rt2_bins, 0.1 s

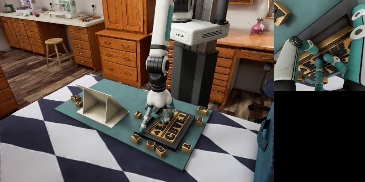R 452 362 37, -4 7 -100, -45 89 8, 19, tips 0 -17 133, 100 -33 139, 10 14 133, -11 14 133, -102 -32 139. Base. Camera 847 866 567, -42 -74 -52, -86 51 -4

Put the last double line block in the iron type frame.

0 128 128 131 128 128 128 203 128 127 128 131 127 126 128 129 128 127 129 128 125 127 126 128 128 128
